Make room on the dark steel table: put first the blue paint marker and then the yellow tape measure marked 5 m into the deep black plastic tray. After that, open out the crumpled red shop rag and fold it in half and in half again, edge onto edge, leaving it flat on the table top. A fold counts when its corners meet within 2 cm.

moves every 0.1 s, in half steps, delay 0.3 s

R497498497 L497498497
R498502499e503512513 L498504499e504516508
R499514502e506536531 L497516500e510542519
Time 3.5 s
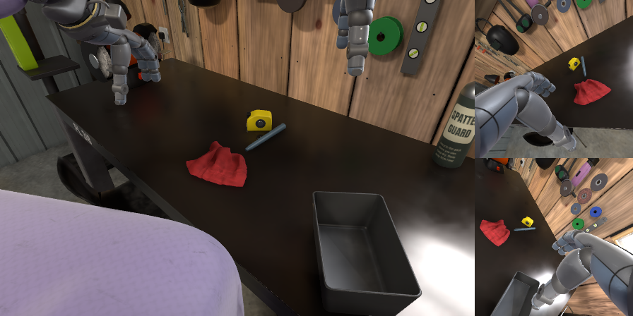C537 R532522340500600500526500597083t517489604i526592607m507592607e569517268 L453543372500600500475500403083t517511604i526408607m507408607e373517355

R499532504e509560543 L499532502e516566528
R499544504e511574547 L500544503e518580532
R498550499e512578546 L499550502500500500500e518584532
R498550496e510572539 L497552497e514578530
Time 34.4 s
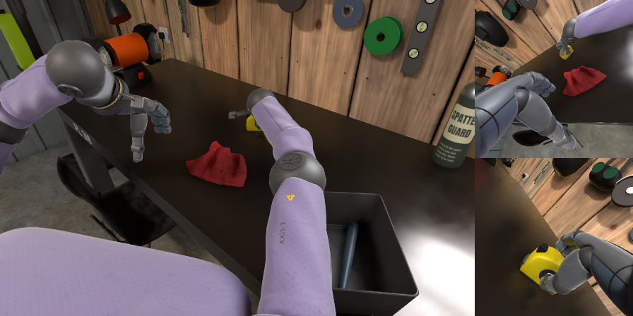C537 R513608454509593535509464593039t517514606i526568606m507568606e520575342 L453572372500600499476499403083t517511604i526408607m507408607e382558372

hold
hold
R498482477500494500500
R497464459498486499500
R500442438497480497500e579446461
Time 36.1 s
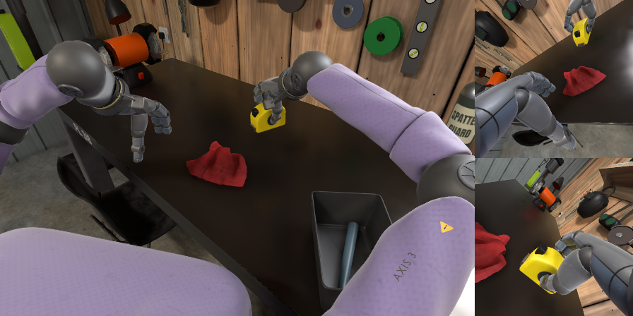C537 R517578404496596528455473585037t517514606i526566606m507567606e565557308 L453572372500600499476499403083t517511604i526408607m507408607e382558372

R536494400494472498500
R534494399494472498500
R533494400496472499500
R535496401496472499500e521524437
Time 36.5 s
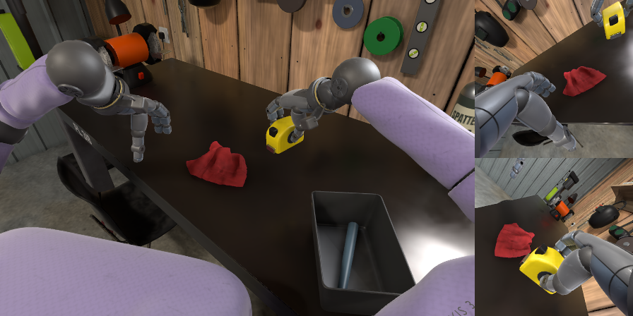C537 R524578385493597525440476577037t517514606i526566606m507567606e573561296 L453572372500600499476499403083t517511604i526408607m507408607e382558372

R535496401495472496500e517520439
R535494401495470496500e513520441
R534492399494470498500
R534494399494472498500
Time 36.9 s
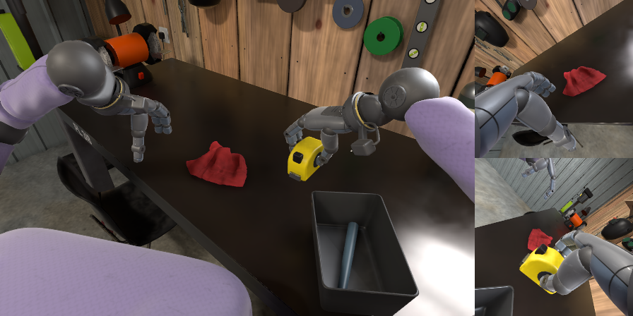C537 R532578360491598519424480562037t517514606i526566606m507567606e580569277 L453572372500600499476499403083t517511604i526408607m507408607e382558372

R535494401497472497500
R534494406497474497500
R528494412494476498500
R522494433496480499500
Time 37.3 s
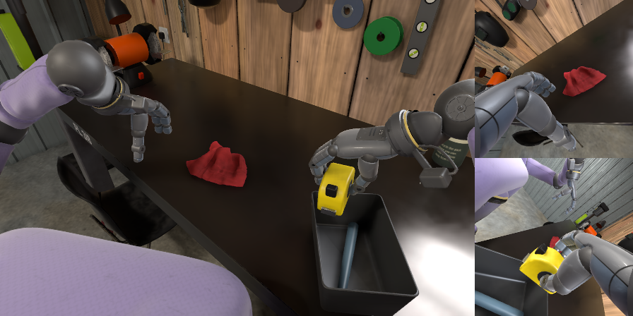C537 R540578339489598514412484545037t517514606i526566606m507567606e582574264 L453572372500600499476499403083t517511604i526408607m507408607e382558372

R514494455497486500500
R506496477498492499500
R502496491
Rt501526493
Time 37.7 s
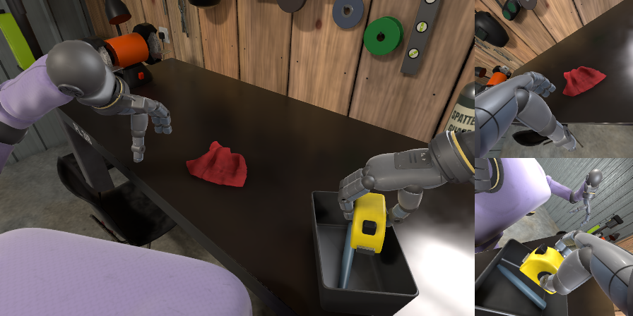C537 R545578325489599511407486533037t517514606i526566606m507567606e582577257 L453572372500600499476499403083t517511604i526408607m507408607e382558372

R498494499
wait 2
R497494500
R495494503
hold
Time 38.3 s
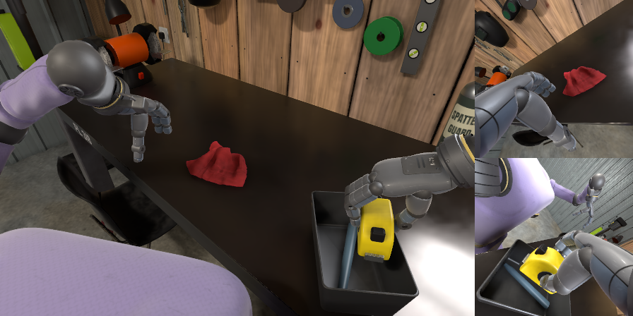C537 R546578323489599510406486531037t517514606i526567606m507567606e582578255 L453572372500600499476499403083t517511604i526408607m507408607e382558372

hold
hold
R497516487498502499500
R498538480498504496500
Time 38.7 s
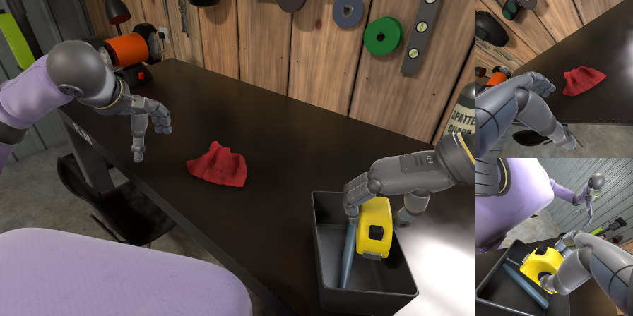C537 R545578324489599510406486531037t517514606i526567606m507567606e582578256 L453572372500600499476499403083t517511604i526408607m507408607e382558372

R498554483498506496500
R496560489498506496500
R497564495499506494500
R497562497499504494500
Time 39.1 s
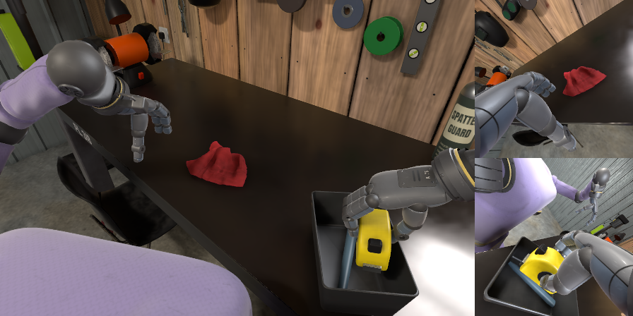C537 R546584321491599509406488533037t517514606i526567606m507567606e581580252 L453572372500600499476499403083t517511604i526408607m507408607e382558372

R497550497498504496500
R497536497
R498518499500502497500
hold
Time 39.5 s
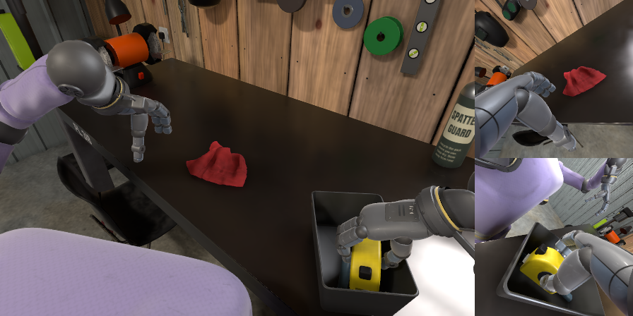C537 R546600320495600508408492537037t517514606i526567606m507567606e579584244 L453572372500600499476499403083t517511604i526408607m507408607e382558372

hold
hold
hold
R497498497
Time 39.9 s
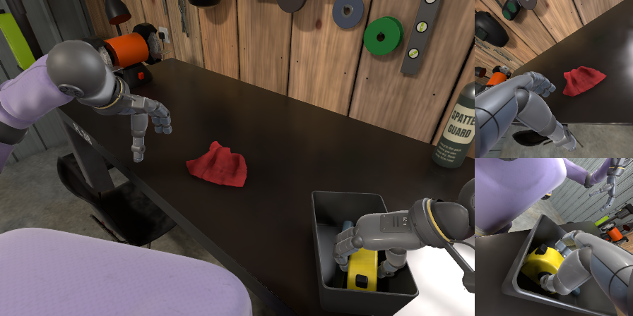C537 R546603320496600508408493538037t517514606i526567606m507567606e579584243 L453572372500600499476499403083t517511604i526408607m507408607e382558372

R496502499e503506503
R498504499e503506503
R498504499e502502501
R497504497e503500500
R497504497e502500501
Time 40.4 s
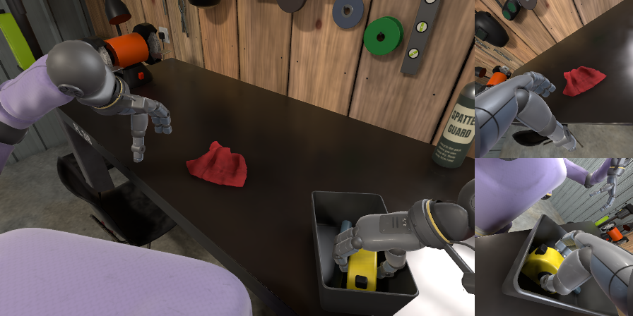C537 R545604320496600508408493538037t517514606i526567606m507567606e579585243 L453572372500600499476499403083t517511604i526408607m507408607e382558372

R498504499e502500501
R497506500e502500501
R497494497
hold
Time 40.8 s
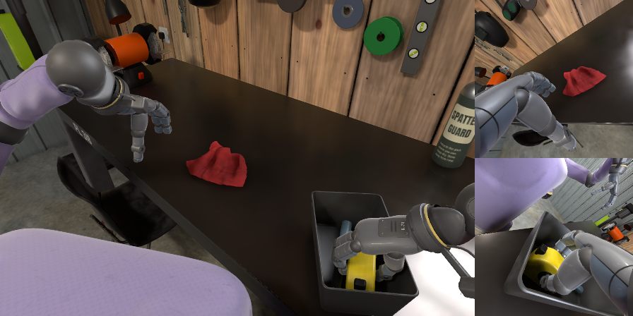C537 R546605320496600508408493538037t517514606i526566606m507567606e579585243 L453572372500600499476499403083t517511604i526408607m507408607e382558372

hold
hold
hold
hold
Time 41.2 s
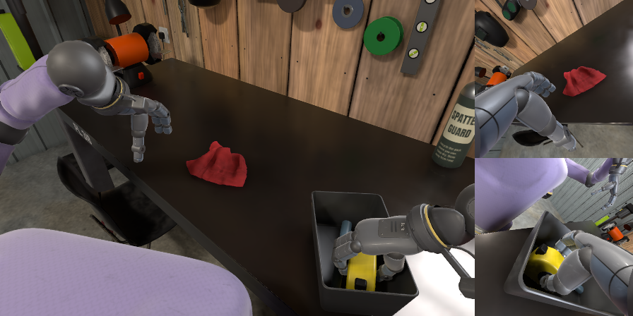C537 R546605320496600508408493538036t517514606i526566606m507566606e579585243 L453572372500600499476499403083t517511604i526408607m507408607e382558372

R497498500t501519496i500488497m500494499
Rt500506500i500496500m500498500
Rt500499500i500501500m500501500
Rt500497500i500503500m500503500
Rt500494500i500506500m500506500
Rt500493500i500507500m500507500
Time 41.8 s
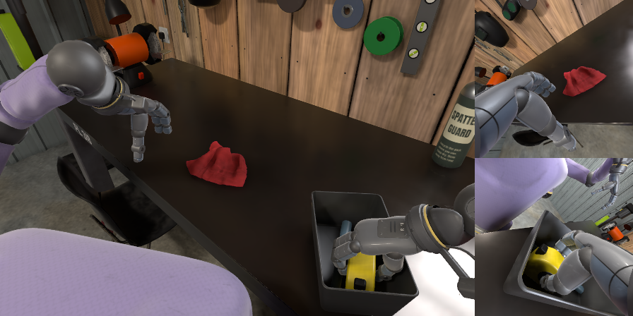C537 R545605320496600508408493538037t517514606i526567606m507567606e579585243 L453572372500600499476499403083t517511604i526408607m507408607e382558372

Rt500496500i500503500m500503500
hold
Rt500501500
hold
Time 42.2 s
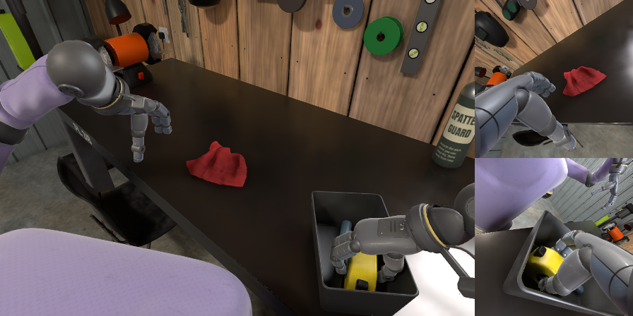C537 R545605320496600508408493538048t517508606i526572606m507572606e579585243 L453572372500600499476499403083t517511604i526408607m507408607e382558372

hold
R497494497 L497496497
R498486496e498482499 L497486495e498490496
R498472496502500501500e499460494 L497470495e496474492
R497456495e499442494 L495456493501500498500e496466486
R495448496e500436497 L495448496e499462486
R497440500e500438503 L497440497e503458484
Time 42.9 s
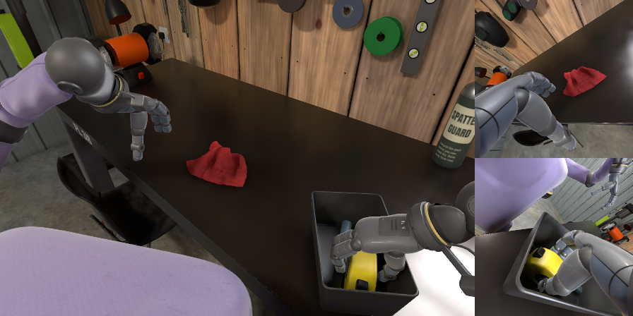C537 R546603320496600508408493538049t517508606i526573606m507573606e579584243 L453570372500600499476499403083t517511604i526408607m507408607e382557371

R497440500e502444507 L498440499e506460484
R498446499e501450506 L498448499e503464487
R497454497e500454503 L497456500e500466487
R497454500e501454506 L497456500e502466488
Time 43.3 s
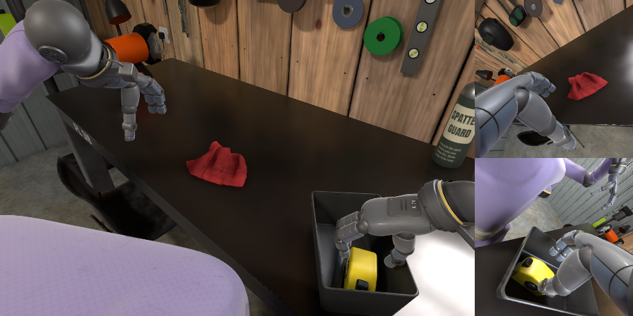C537 R545590320495600508408493538049t517508606i526573606m507573606e579568241 L453556371500600500476500403083t517511604i526408607m507408607e382546367

R497454500e501456506 L497454500e502466488
R497462500e501458506 L499462502e500470490
R499474502e500466503 L499478502e498480493
L499492502500500500500
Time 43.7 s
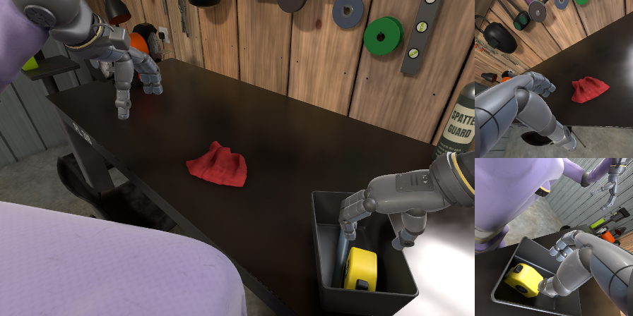C537 R545580320495600508408493538049t517508606i526573606m507573606e579558241 L453547371500600500476500403083t517511604i526408607m507408607e382538364

hold
hold
R498494499500500500500
hold
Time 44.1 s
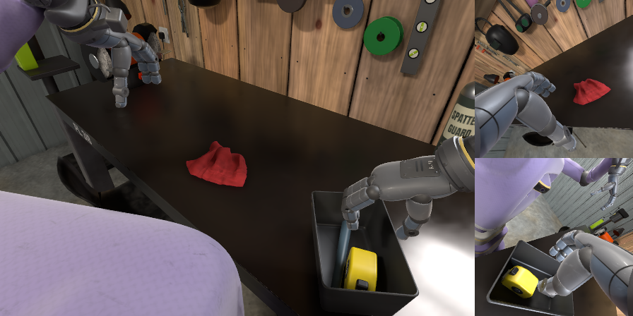C537 R545578320496600508408493538049t517508606i526573606m507573606e578553241 L453545372500600499476499403083t517511604i526408607m507408607e382535363

R497496497 E503500
E521496
E551489
E582482
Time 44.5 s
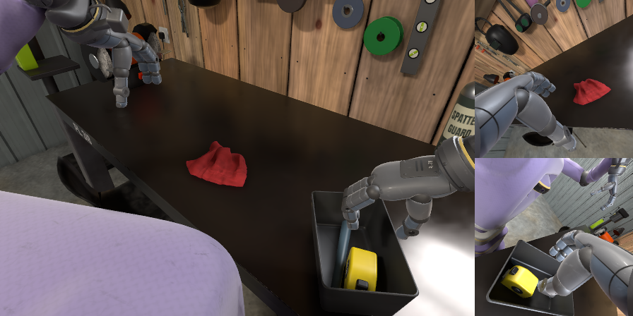C537 R546578320495600508408493538049t517508606i526573606m507573606e579554242 L454544372500600499476499403083t517511604i526408607m507408607e382535363

E601478
E599478
E576483
hold
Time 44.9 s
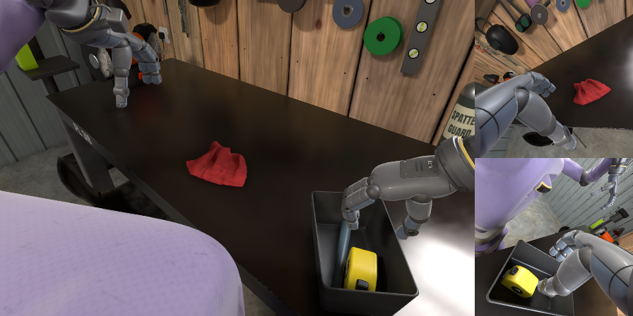C537 R546578320495600508408493538049t517508606i526573606m507573606e579554241 L454544372500600499476499403083t517511604i526408607m507408607e382535363

hold
hold
hold
hold
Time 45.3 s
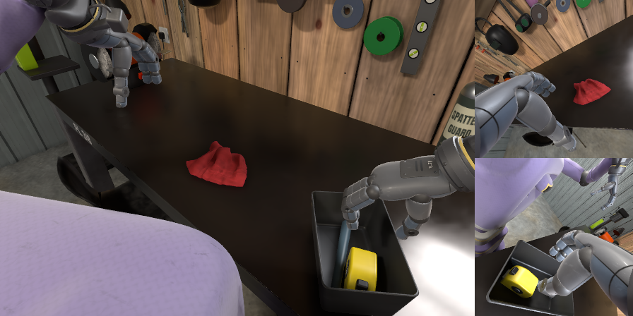C537 R546578320495600508408493538049t517508606i526573606m507573606e579554241 L454544372500600499476499403083t517511604i526408607m507408607e382535363

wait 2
R486500520500506500500t500510500i500489500m500489500 L503512514500504500500t500490501i500511500m500511500e492502501
R473504545498510501500t500511500i500488500m500488500 L510530530500508500500t500489501i500512500m500512500e484502501
R460510569497516499500t500510500i500488500m500488500 L516550547500512500500t500487501i500512500m500512500e475506502
R453512586497520499500t500510500i500493500m500493500 L520560559500514500500t500488500i500511500m500511500e487516505
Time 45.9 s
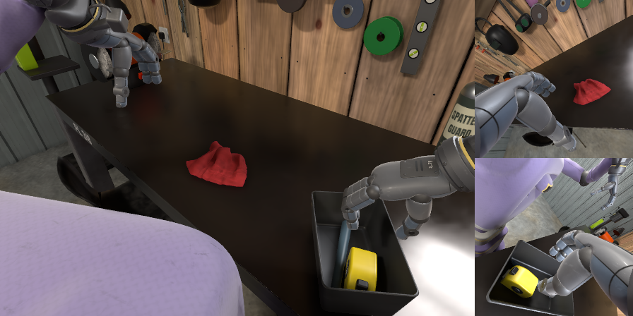C537 R545578321495600508408493539049t517508606i526572606m507572606e579554241 L454545372500600499475499403083t517511604i526408607m507408607e382535363

R449512591497522499500t500509500i500495500m500495500 L524564564502516499500t500488500i500512500m500512500
R448514594498522501500t500504500i500495500m500495500 L524568566501518497500t500487500i500512500m500512500
R448514594500522500500t500500499i500499500m500499500 L526568565501518497500t500488500i500512500m500512500
R447514592499522498500t500506498i500494498m500496499 L524568566502516499500t500490500i500512500m500512500
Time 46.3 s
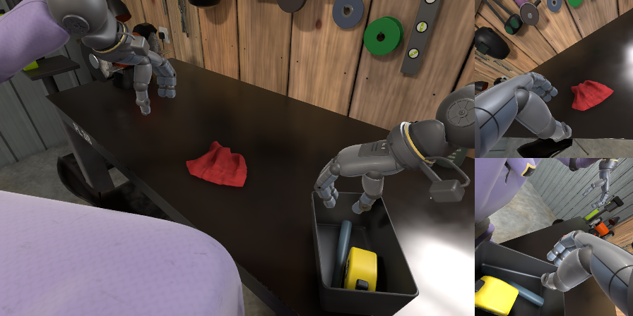C537 R536581340497600506415494552021t517522606i526558607m507558607e580558261 L459558385499600500465499406052t517493606i526426607m507426607e379539364

R449514593499522498500t500501500i500499500m500499500 L526568565502518499500t500491500i500512500m500512500
R449516593498522501500t500506499i500496499m500498500 L526568565501518497500t500492500i500506500m500506500
R449516593498522501500t501511497i500493497m500497499e461500589 L524568566501516497500t500497500i500504500m500504500
R449516593499522498500t500499500i500501500m500501500 L524566564502516499500t500497500e535532498
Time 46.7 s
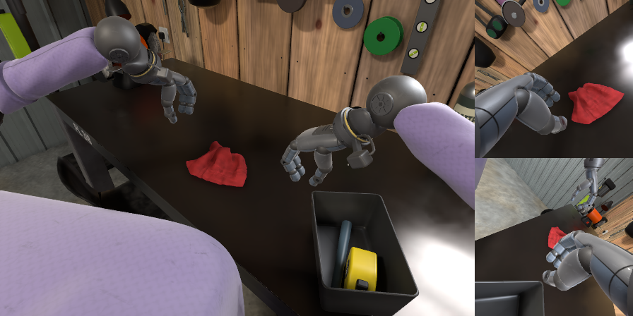C537 R525585361498600505424495565013t517526605i526554606m507554606e575561282 L465574400500600500452500412025t517481606i526441607m507441607e381549366

R449516593499522498500 L525564561502516499500t500498499i500504499m500503499e540528495
R449516591498522501500 L523558556501516497500t501491497i500508497m500505498
R449516593498522501500 L516544541502512499500t500499500i500501500m500501500
R449516593500522500500 L509528527502508499500i500498501m500498501
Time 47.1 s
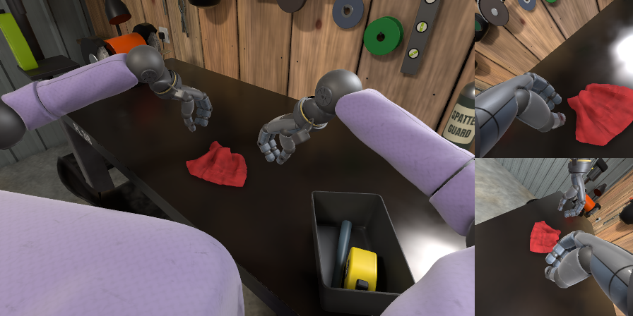C537 R516589379499600503435497576007t517530604i526552605m507552605e569561296 L470587413500600500443500418017t517477606i526444607m507444607e386555366

R450516589500522500500 L504512511i500497501m500497501
R454514581499520498500
R464510563499516498500
R476506542500510500500
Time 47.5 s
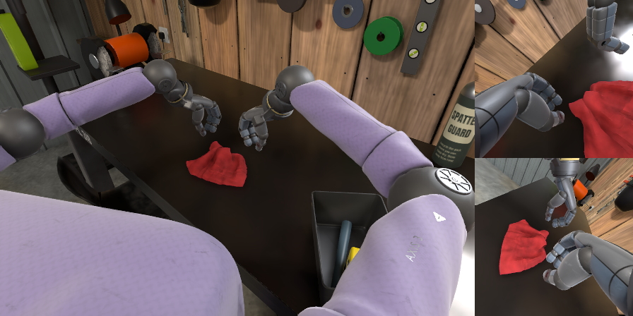C537 R505593400499600502448498585014t517525605i526555606m507555606e554562314 L474597421501600501436501423013t517474605i526446606m507446606e394560364

R489502518
hold
hold
hold
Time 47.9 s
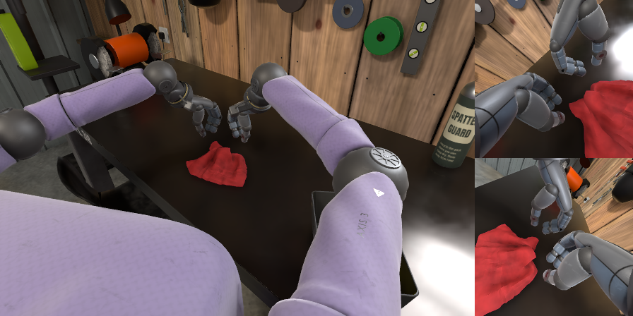C537 R498596413499600500457499590014t517525605i526555606m507555606e540561324 L474597421501600501436501423014t517475606i526445606m507445606e394560364

R499498498
L497496497
L497494497
hold
L499496496
hold
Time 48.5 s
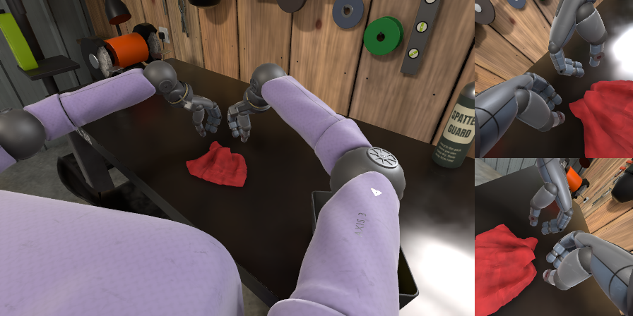C537 R498596413499600501457499590014t517525605i526555606m507555606e539561325 L474597421501600501436501423014t517475606i526445606m507445606e394560364

hold
R496504493500514500500t500502500i500499500 L486504477500494500500t500497500i500501500m500501500
R494510487500526500500t501510498i500494498m500497499 L470514455502486499500t501492498i500505498m500503499
R491514486500530500500t500504499i500498499m500499500 L458524440502478499500t500496499i500502499m500501500
R492518488500532500500t501511496i500492497m500496499 L458532438500476500500t500492498i500506498m500503499
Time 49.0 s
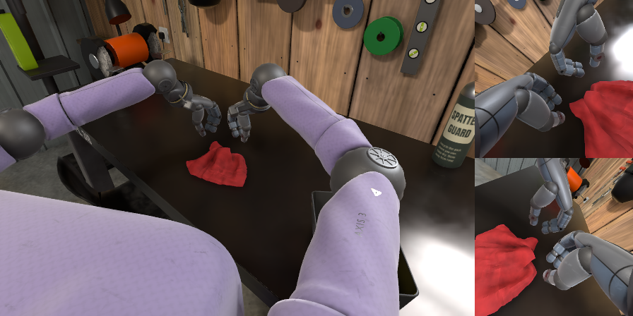C537 R498597413499600501460499592014t517526605i526555606m507555606e539561324 L473597420501600501438501422014t517475606i526445606m507445606e392561365

R492526488500528500500t500501500i500499500m500501501 L469542452498484501500t499500500i500501500m500499500e464520500
R494530489500522500500t501507498i500494498m500498500 L481546470498492501500t500496499i500504499m500501500
R497536491500512500500t499492503i500503502m500503502e496512501 L491542486t500505501i500498501m500498501
R497542492t499493502 L496536495
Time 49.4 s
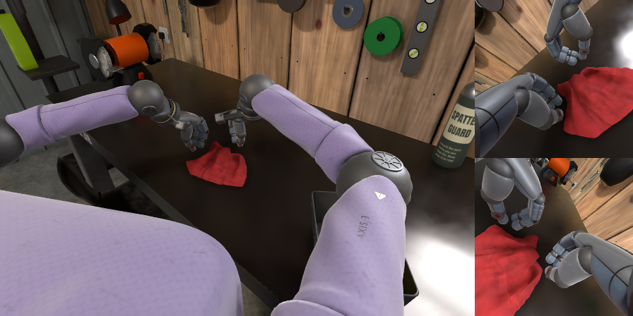C537 R497600411499600501479499598002t517534603i526551605m507551605e541562323 L465603409501600502449502414004t517468604i526449605m507449605e381564366

R497538497 L499520498
R499532496
R499516498
R499504498
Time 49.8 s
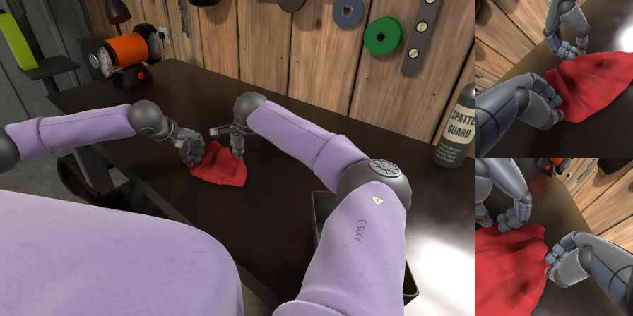C537 R496610409499600501487499599009t517529605i526553607m507553607e541566323 L464612407501600501451501413009t517472605i526447606m507447606e378569365

hold
hold
hold
hold
R501498496
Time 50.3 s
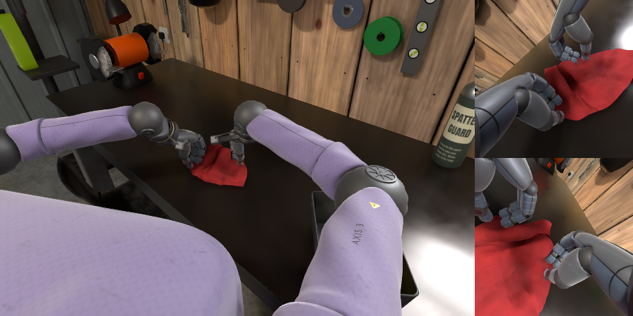C537 R496613409499600501487499599010t516528605i526553607m507553607e541568323 L464612407501600501451501413010t517472605i526447606m507447606e378569365

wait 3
Ri500499500 L499498498
R501500497 L499500498
L499502498
R499500498 L499502498
R499502496 L499502498
Ri500500499 L499502498
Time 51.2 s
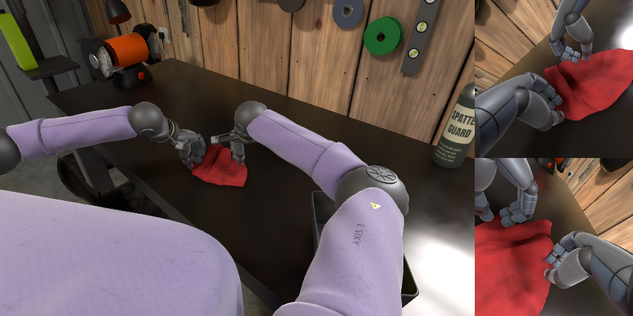C537 R496613409499600501487499599010t517528605i526553607m507553607e541568322 L464613407501600501451501413010t517472605i526447606m507447606e378569365

hold
L499500496
hold
hold
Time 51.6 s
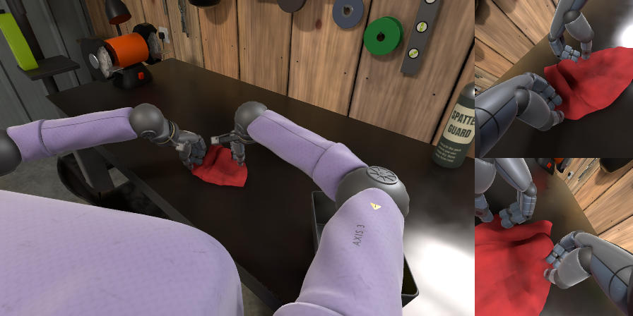C537 R496613409499600502487498599010t517528605i526553607m507553607e541568322 L464613407501600501451501413010t517472605i526447606m507447606e379570365

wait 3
R499502498 L499500498
hold
Ri500500501 L499502498i500500501
Lm500500501
Rt500500501m500501501
Li500499501m500499501
Ri500501500
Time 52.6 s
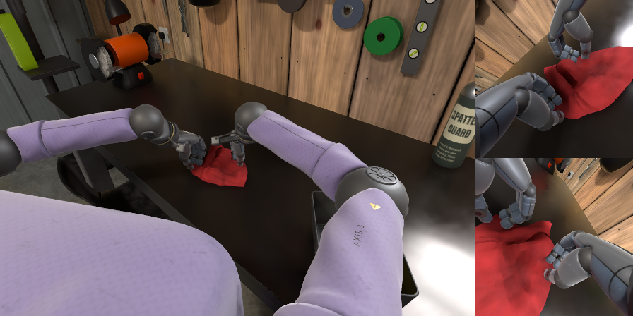C537 R496613409499600502487498599009t516528606i526552607m507552607e541568322 L464613407501600502451502413009t517472605i526448607m507448607e379570365

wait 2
R505502496499506498500t500499499 L498502494500496500500
R518502492499516498500 L497502486500486500500i500498500m500498500
R532502487499524498500m500501501 L495504480500478500500
R538502487500528500500 L496504476499474503500
R540502486500530500500 L495502474499474503500
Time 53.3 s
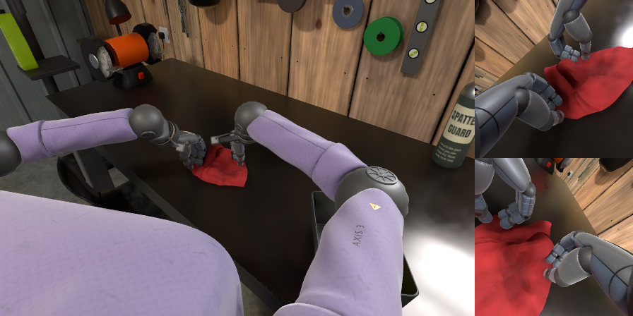C537 R497613409500600501490498599009t517528606i526553606m507553606e542568322 L464613406501600502453502412010t517472605i526447607m507447607e379570365

R538502487497532499500 L495502474498474501500
R538502487497532499500t500500501 L495502474500472500500
R540502486499530498500 L496502476500472500500i500501500m500501500
R538502487500528500500 L498502475498474501500
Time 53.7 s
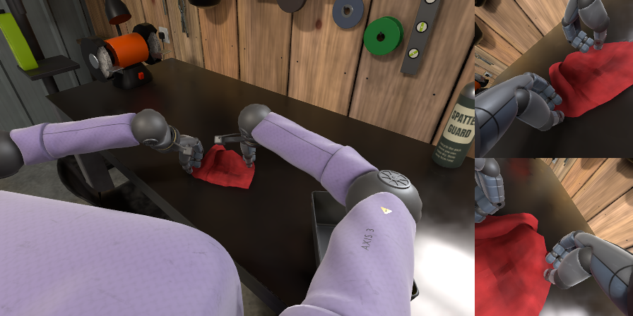C537 R505613407500600502510498599010t517527605i526553606m507553606e545568320 L463613402500600502470502405011t517472605i526446607m507446607e381571364

R534502488500526500500 L496502476498476501500
R528502490499522498500 L497502480500482500500
Rm500502501 L498502488500490500500
R505502496
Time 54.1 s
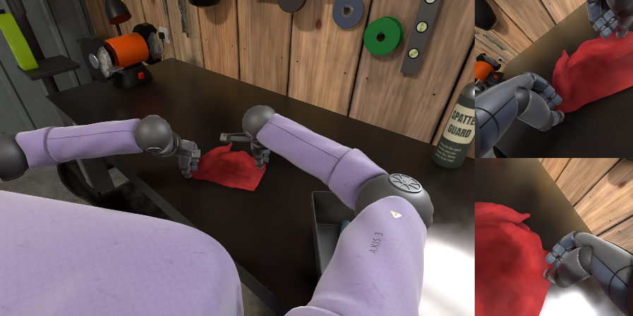C537 R511613405500600501529499596010t517527606i526553606m507553606e547568318 L462613398500600502487502401011t517472605i526446606m507446606e383572364

Rt499501499i500501500
hold
R503494497500498500500 L497494499499502503500
R501472497500490500500 L497474499499510503500
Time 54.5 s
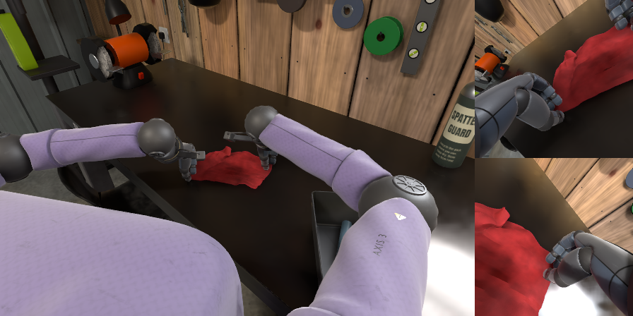C537 R515613404501600501538498592010t517527606i526553607m507553607e548568318 L462613396500600502496502400010t517472605i526447606m507447606e385573364

R497448492500480500500t500499500m500501500 L503454503500518500500i500501500
R486438477500472500500m500499500 L511440513499526498500
R475450458500466500500i500499500 L519448531500530500500i500501500
R466472438500464500500 L533470554500532500500i500499500
R463492430500468500500e531498473 L545488569500532500500i500499500
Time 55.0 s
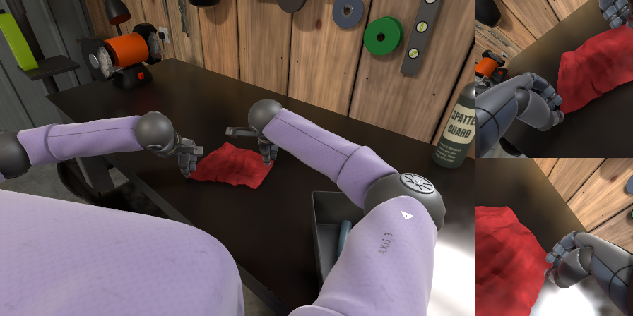C537 R515608403501600501531499595011t516528605i526554607m507554607e550566317 L462609396500600502489501401010t517472605i526447607m507447607e384570364

R470500443500478500500e523498480 L546494573499532498500i500499500
R479498463500486500500 L541496564499528498500i500501500
R488498483498492501500 L529498547502520499500i500501500
L518498528502512499500
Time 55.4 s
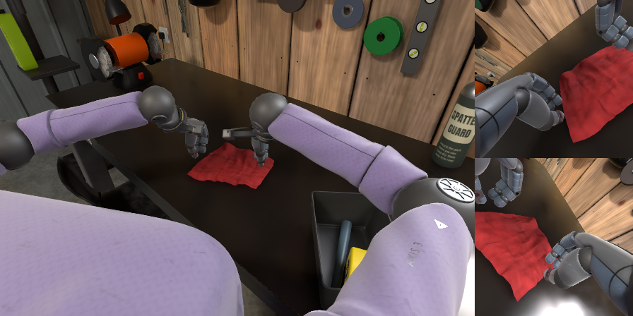C537 R508601392501600502506498600010t516527605i526553607m507553607e557564311 L469602407500600501466501406010t517473605i526447607m507447607e388566365

L508498510
hold
hold
hold
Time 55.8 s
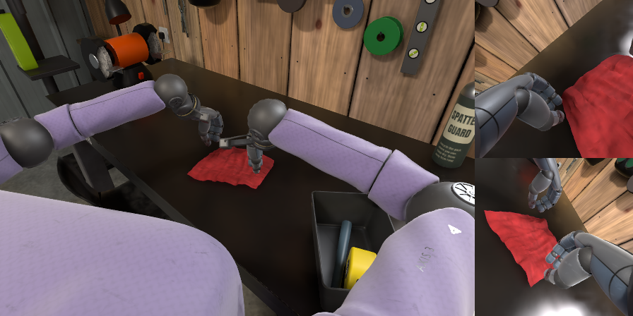C537 R506602387500600501499499600010t516527605i526553607m507553607e559564309 L476602419500600500451500413010t517473605i526447607m507447607e398564363

hold
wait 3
R488508496502500499500 L514498497500510500500
R480520492 L529500499502518499500
R483532493 L532510500501518497500
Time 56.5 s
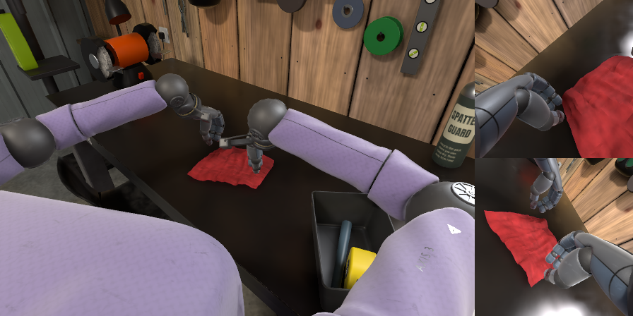C537 R506602387500600501500499600010t516527605i526553607m507553607e559564309 L477602419500600501451501413010t517473605i526447607m507447607e398564363

R492536496 L525522500501514497500
R497536499 L516532499
R499530498 L506536498500502500500e518510492
R497516499 L501532497
